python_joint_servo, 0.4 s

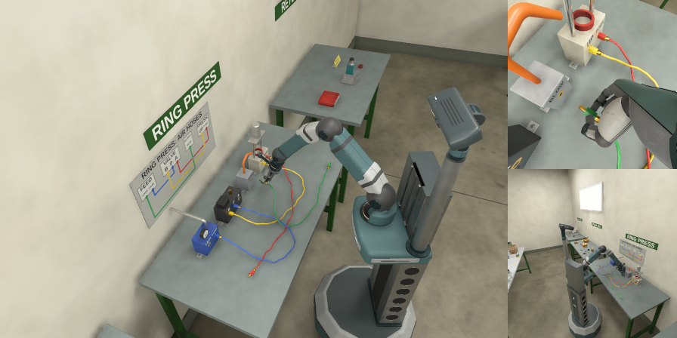R joints 37 42 101 19 89, 549 -324 71, 55 34 -76, -32 -76 -57, 3, tips 18 34 107, 18 60 108, 7 46 62. Torso joints 661. Base. Camera 453 1008 1473, 7 -71 -70, -100 -4 -7
arm.servo_j([0.643, 0.736, 1.757, 0.333, 1.548])
arm.gripper.move(0.003)
arm.move_thumb(0.018, 0.034, 0.107)
arm.move_index(0.018, 0.060, 0.108)
arm.move_middle(0.007, 0.046, 0.062)
torso.move(0.661)
base.move(0.000, 0.000, 0.000)

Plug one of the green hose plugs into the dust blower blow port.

arm.servo_j([0.650, 0.816, 1.696, 0.302, 1.545])
arm.gripper.move(0.000)
arm.move_thumb(0.021, 0.059, 0.089)
arm.move_index(0.024, 0.036, 0.090)
arm.move_middle(0.007, 0.045, 0.062)
